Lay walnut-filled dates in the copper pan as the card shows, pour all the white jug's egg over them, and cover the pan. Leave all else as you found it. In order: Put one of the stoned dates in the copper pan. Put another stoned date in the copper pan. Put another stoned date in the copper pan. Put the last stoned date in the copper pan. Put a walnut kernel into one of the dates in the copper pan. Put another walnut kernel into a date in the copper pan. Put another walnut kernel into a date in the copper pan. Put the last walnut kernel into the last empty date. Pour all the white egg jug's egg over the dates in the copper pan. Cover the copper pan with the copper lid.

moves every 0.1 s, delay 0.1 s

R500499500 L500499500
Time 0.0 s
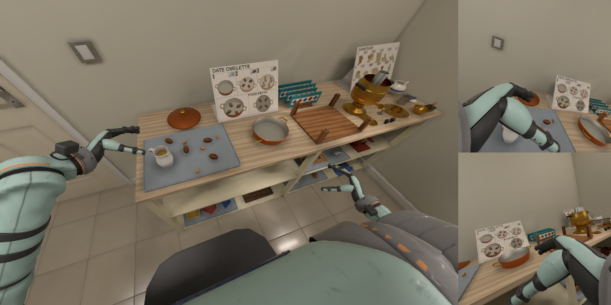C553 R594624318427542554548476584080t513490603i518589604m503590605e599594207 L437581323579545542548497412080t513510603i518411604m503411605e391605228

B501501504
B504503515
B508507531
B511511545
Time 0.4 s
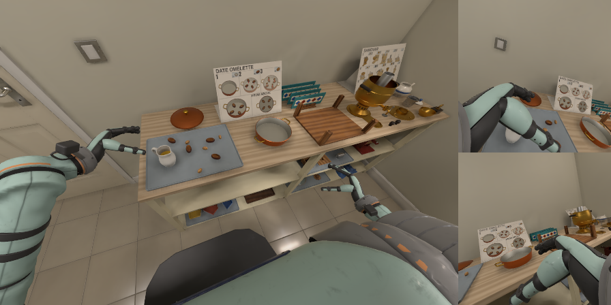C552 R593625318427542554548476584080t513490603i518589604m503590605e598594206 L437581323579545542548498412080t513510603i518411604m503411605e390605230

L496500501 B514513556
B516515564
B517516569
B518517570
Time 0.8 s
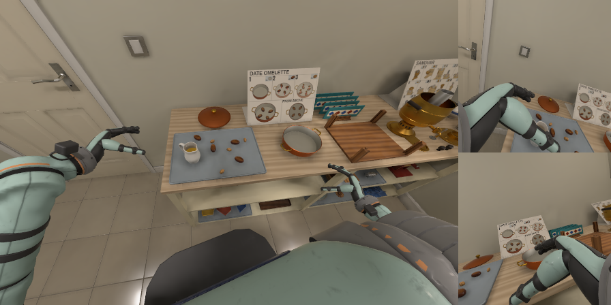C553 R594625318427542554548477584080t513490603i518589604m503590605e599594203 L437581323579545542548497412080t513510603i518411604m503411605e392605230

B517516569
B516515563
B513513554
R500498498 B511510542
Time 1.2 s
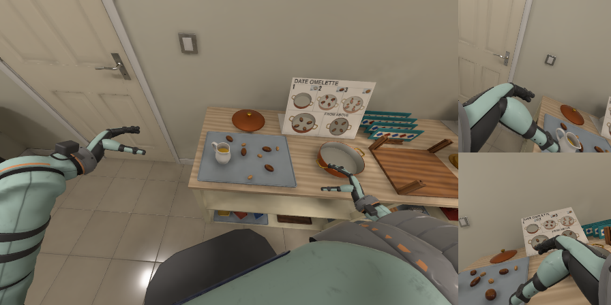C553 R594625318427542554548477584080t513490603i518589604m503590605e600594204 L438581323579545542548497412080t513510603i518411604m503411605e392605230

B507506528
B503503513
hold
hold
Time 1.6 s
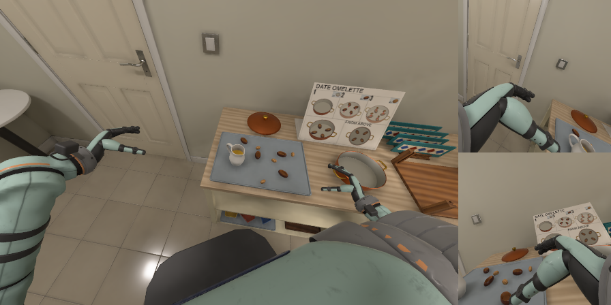C553 R594624317427542554548476584080t513490603i518589604m503590605e600594206 L438581322579545542548497412080t513510603i518411604m503411605e392605228

hold
hold
hold
R499500500e504497500 L499501500e495498499
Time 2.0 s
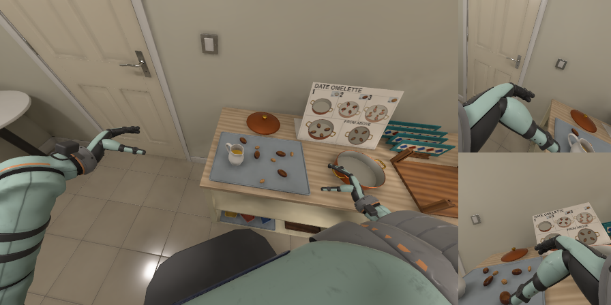C553 R593625318427542554548476584080t513490603i518589604m503590605e599594207 L437581323579545542548497412080t513510603i518411604m503411605e391605229

R500506500e515492502 L500507500e484494497
R500514499e521491505 L500515500e476495497
R500519500e519495506 L499519500e476499498
R500518500e516498507 L499517500e480501500
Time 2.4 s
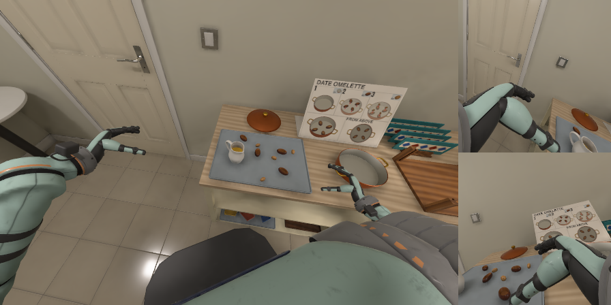C553 R594625316427542554548476584080t513490603i518589604m503590605e605587206 L438581321579545542548497412080t513510603i518411604m503411605e386599226

R499511500e514494507 L500510500e484497500
R499502500e512491506 L500502499e489492500
Re506493503
hold
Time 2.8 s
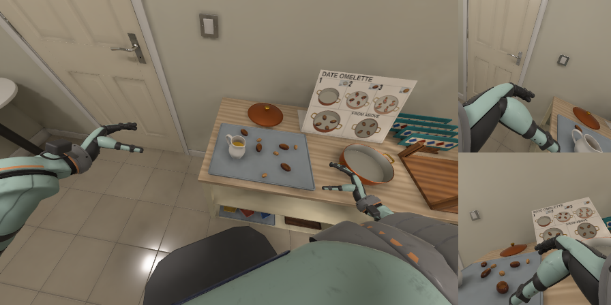C554 R595623313427542554548477584080t513490603i518589604m503590605e612578206 L439579319579545542548497412080t513510603i518411604m503411605e379591223

hold
hold
R500499501
R502499507500502499500
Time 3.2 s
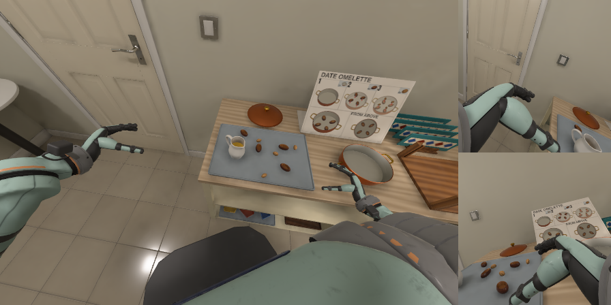C554 R595624314427542554548476584080t513490603i518589604m503590605e612579207 L439580319579545542548497412080t513510603i518411604m503411605e379592223

R506500519500505497500e504507511
R509501534499508495500e508512523
R510502547497510493500e509517533
R508503555493510491500
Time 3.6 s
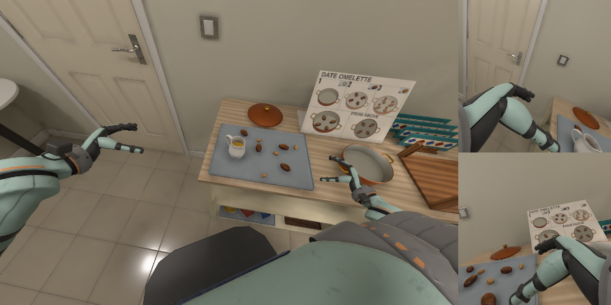C554 R599625328436548560555474579080t513490603i518589604m503590605e615584216 L439580319579545542548497412080t513510603i518411604m503411605e379592223

R502504558488508491500e509519549
R494502556484504491500e507517553
R484499548481497491500e505513555
R476493538481491491500e503507553
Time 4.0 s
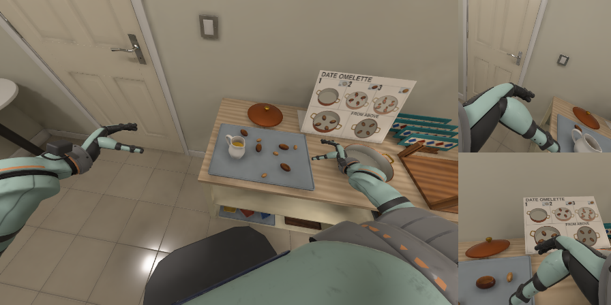C554 R597627351446568550556485582080t513490603i518589604m503590605e619590238 L439580319579545542548497412080t513510603i518411604m503411605e379592223

R472488527484487492500e501503547
R474485517487485494500e500499539
R479486509490486495500e500498529
R487490504494491497500e500498518 L500498498
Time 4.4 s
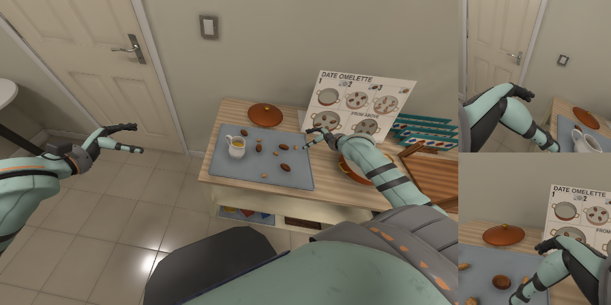C554 R586623359446581523537498593080t513490603i518589604m503590605e619590255 L439580319579545542548497412080t513510603i518411604m503411605e379592223

R495495500497496499500e500499508
R499497499e500499502
hold
hold
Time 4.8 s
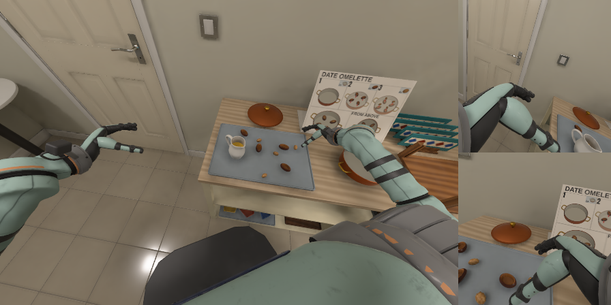C554 R585622360446582519533500594080t513490603i518589604m503590605e619590258 L439580319579545542548497412080t513510603i518411604m503411605e379592223

hold
hold
R499498499
R499497498
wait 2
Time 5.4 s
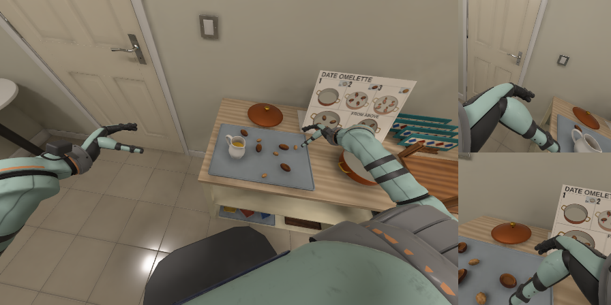C554 R585621360446582519533500594080t513490603i518589604m503590605e619590257 L439580319579545542548497412080t513510603i518411604m503411605e379592223

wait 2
Ri499500500m500489500
Ri497500500m500467492
Ri496500500m501452473
Ri496500500m502459461
Rm502478465
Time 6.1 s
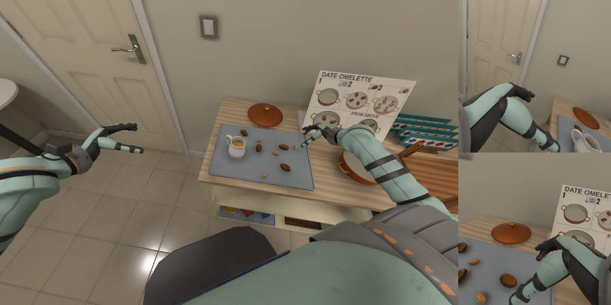C554 R585621360446582519533500594072t513490603i515589604m503559598e619590257 L439580319579545542548497412080t513510603i518411604m503411605e379592223

hold
hold
hold
R499489499t500504501i500495501
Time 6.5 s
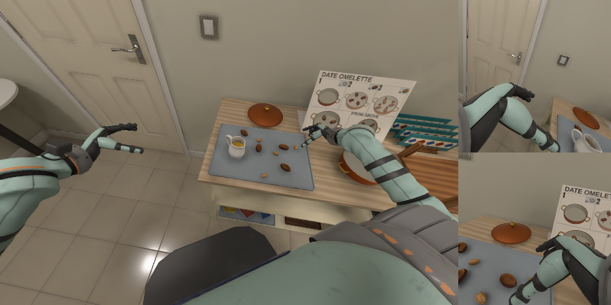C554 R585621360446582519533500594060t513490603i513588604m505537563e619590257 L439580319579545542548497412080t513510603i518411604m503411605e379592223

R497484500t500510501i500490501m500500499
R490496503500500499500t500511501i500488501
R483514506500500497500t500513500i500491499
R482529507499500497500t500512500i500492499
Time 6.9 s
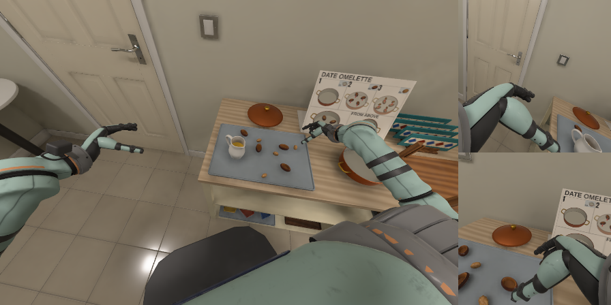C554 R583619360447582519533500594047t513498605i513578606m505537562e620589259 L439580319579545542548497412080t513510603i518411604m503411605e379592223

R484537505499499496500t500512500i500491500
R487536503t500505500i500495500
R490532502500500498500t501513499i501487499m500500498
R492527501t500502500i500498500m500499500
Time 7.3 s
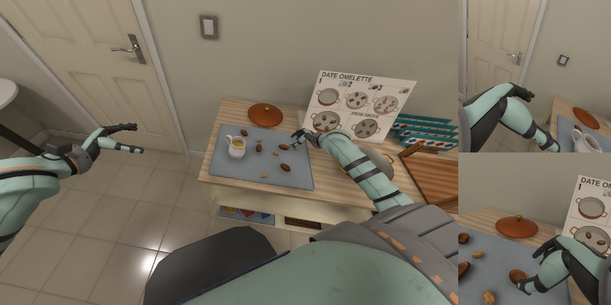C554 R576634363450585517533500595029t513510605i513568606m505537562e613597262 L439580318579545542548497412080t513510603i518411604m503411605e379592223

R494521501t500506499i500492499
R496515500t499497500i499503500m500500501
R497510500
R498505500
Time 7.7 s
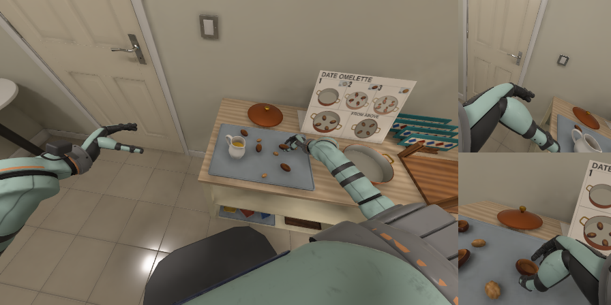C554 R573644364451586517533500594020t513516604i513561605m505536562e608603263 L439580318579545542548497412080t513510603i518411604m503411605e379592223

hold
R500498499
hold
Rt500503500i500498500
Rt500505500i500496500
Rt500505500
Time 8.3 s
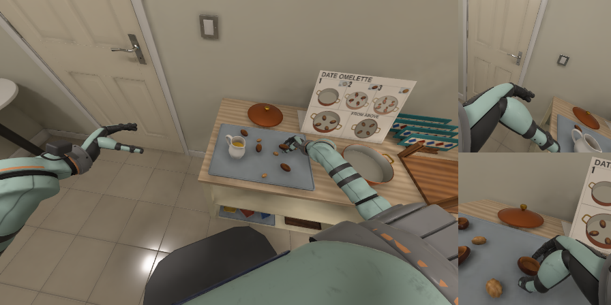C554 R573646364451586517533500594025t512513604i513565605m505537562e607603263 L439580318579545542548497412080t513510603i518411604m503411605e379592223

Rt500505500i500496500
Rt500504500i500496500
Rt500504500i500496500
Rt500503500i500496500
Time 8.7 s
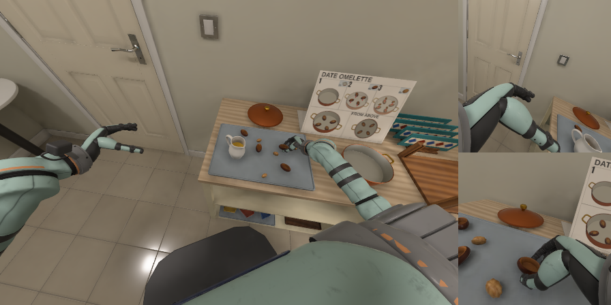C554 R573646364451586517533500594016t513519604i513560605m505537562e607603263 L439580318579545542548497412080t513510603i518411604m503411605e379592223

Rt500501500i500498500
Rt500503499i500497499
Rt501507498i501493498m500500498
R500497499t501510498i502490498m500500497
R501490499
R503482498i501491498m500500497
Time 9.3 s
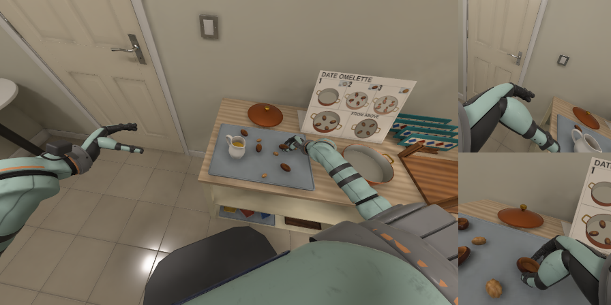C554 R573645364451586517533500594013t513521604i513557605m505537560e607603263 L439580318579545542548497412080t513510603i518411604m503411605e379592223

R512478496500501500500t501510498i501491498m500500497
R523477494500502500500i501490498
R535481491500503500500m500500497
R544487490500504500500
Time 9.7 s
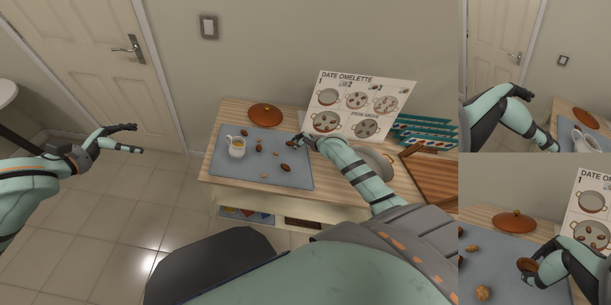C554 R580637363452586518535500594012t513522604i514557605m506537557e612598261 L439580318579545542548497412080t513510603i518411604m503411605e379592223

R549491489500505500500e515483484
R550493488500505500500m500500498e512484484
R551494488500505500500
R551494488500505500500
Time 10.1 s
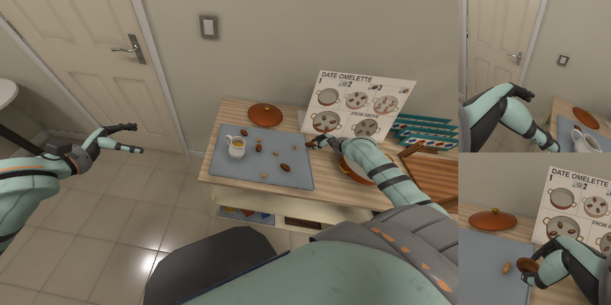C554 R602633358453585522541500591012t513522604i514556605m506537555e619590255 L439580319579545542548497412080t513510603i518411604m503411605e379592223

R550495488500505499500m500501498
R550495489500505499500
R548495489500505500500
R545495489500505500500
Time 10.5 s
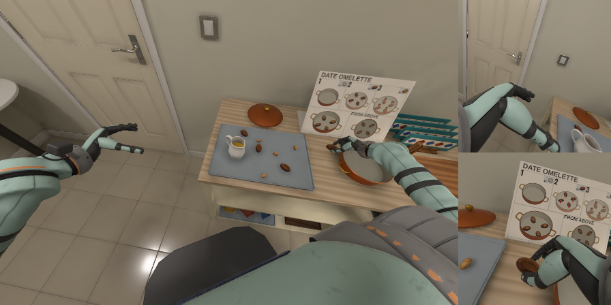C554 R624632354455586525548500588012t513522604i514556605m506538553e623583250 L439580319579545542548497412080t513510603i518411604m503411605e379592223

R540496490500505499500
R536497491500504499500
R530499492500503500500
R524501493500502500500
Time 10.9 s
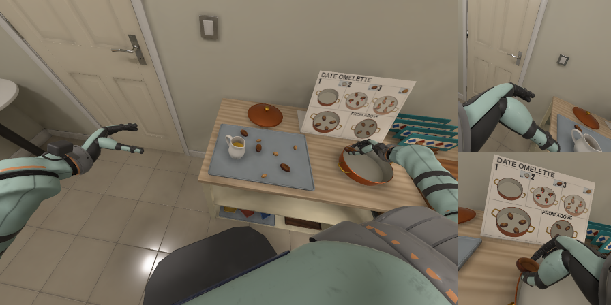C554 R641631350456586528553500585012t513522604i514556605m506538552e624582249 L439580319579545542548497412080t513510603i518411604m503411605e379592223

R516504496
R509506497500501499500
R504503498
hold
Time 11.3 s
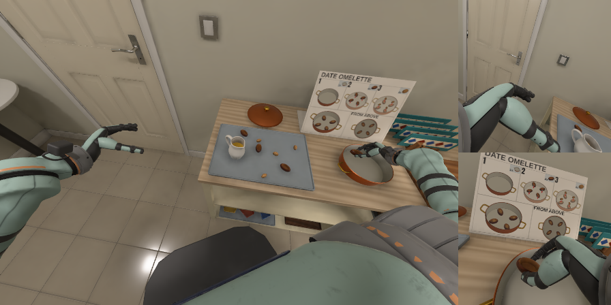C554 R648634348457586528555500584012t513522604i514556605m506538552e623584251 L439580319579545542548497412080t513510603i518411604m503411605e379592223

R499498499
hold
hold
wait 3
R499497498
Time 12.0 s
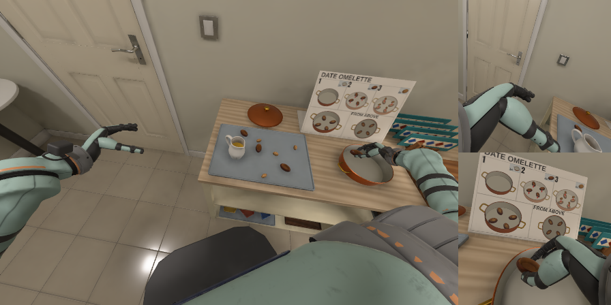C554 R648634348457586528555500584012t513522604i514556605m506538552e623584251 L439580319579545542548497412080t513510603i518411604m503411605e379592223

hold
hold
hold
R499509499
R499520499
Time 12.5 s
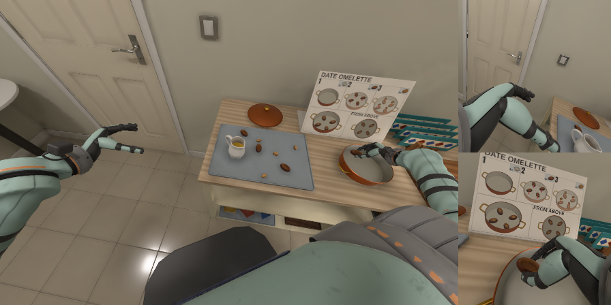C554 R648634348457586528555500584012t513522604i514556605m506538552e622585251 L439580319579545542548497412080t513510603i518411604m503411605e379592223

R500523498
R500520498
R500515499
R500509499
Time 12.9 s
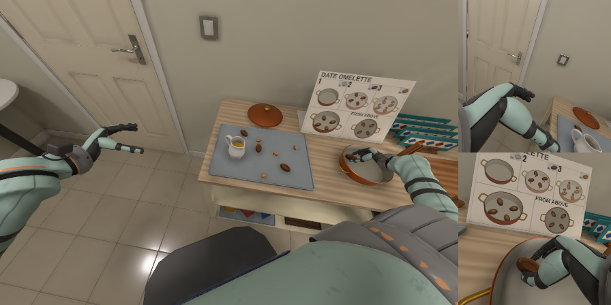C554 R648644348457586528555500584012t513522604i514556605m506538552e620590254 L439580319579545542548497412080t513510603i518411604m503411605e379592223

R499504498t502510498i500490497
hold
hold
hold
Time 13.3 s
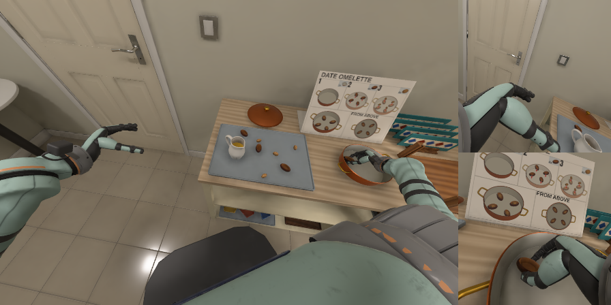C554 R648647348457586528555500584012t514522604i512556605m506538552e618591255 L439580319579545542548497412080t513510603i518411604m503411605e379592223

Rt501505499i501495499
Rt499500500i500501500
Rt500499500
Rt499498500i500502500
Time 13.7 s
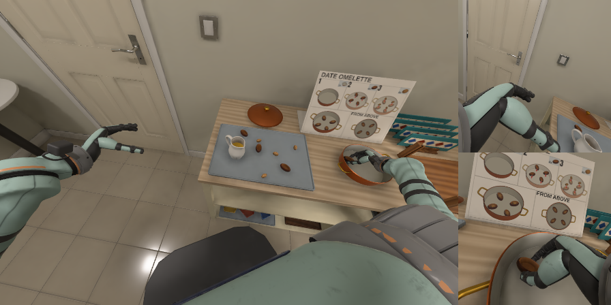C554 R648647348457586528555500584013t514521605i512557605m506538552e618591255 L439580319579545542548497412080t513510603i518411604m503411605e379592223

Rt500498500i500502500
Rt500497500i500502500
Rt500494500i500506500m500499504
Rt499495500m500498506
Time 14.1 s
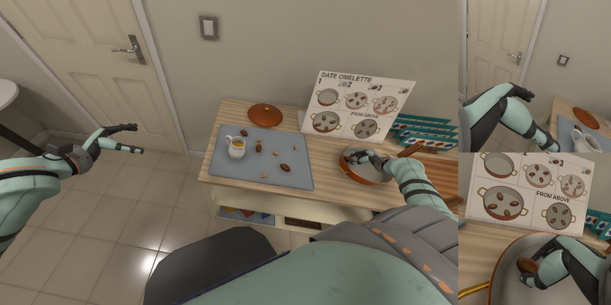C554 R648647348457586528555500584017t514519605i512559605m506538552e618591255 L439580319579545542548497412080t513510603i518411604m503411605e379592223

Rt499496500m500499507
Rm500500505
Rm500501504
Rm500500503
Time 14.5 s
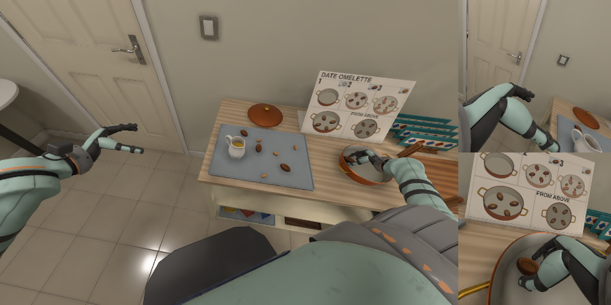C554 R648647348457586528555500584024t513514605i512565605m506536559e618591255 L439580319579545542548497412080t513510603i518411604m503411605e379592223

R500493499
R499485499
R496476498
R489469497501501500500
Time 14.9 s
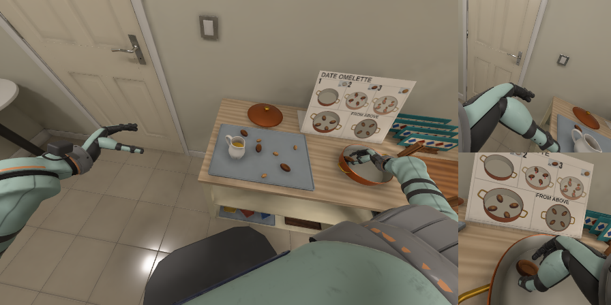C554 R648644348457586528555500584024t513514605i512565605m506536562e619590254 L439580319579545542548497412080t513510603i518411604m503411605e379592223

R476471494501502501500
R461478490501502501500e507486472
R451487489501503502500e502493473
R447494488501503502500e495505476
